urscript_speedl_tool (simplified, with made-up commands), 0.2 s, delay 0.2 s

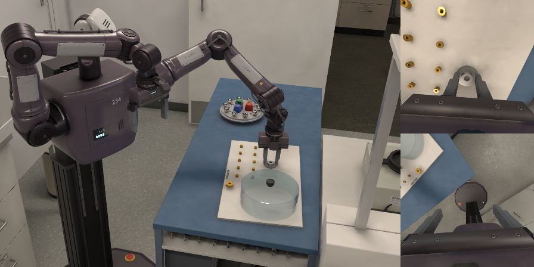R -147 735 1308, 0 100 0, -71 0 -71, 110. L 286 1047 1558, 0 100 0, 100 0 -4, 33. Base. Camera 1952, 1 51 86, 100 -1 0

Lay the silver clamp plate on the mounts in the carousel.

right: speedl(in_tool([0.000, 0.000, 0.000, 0.00, 0.00, 0.00]), a=5)
right: rq_move(0)
left: speedl(in_tool([0.000, 0.000, 0.000, 0.00, 0.00, 0.00]), a=5)
left: rq_move(254)
set_base([0.000, 0.000, 0.00])
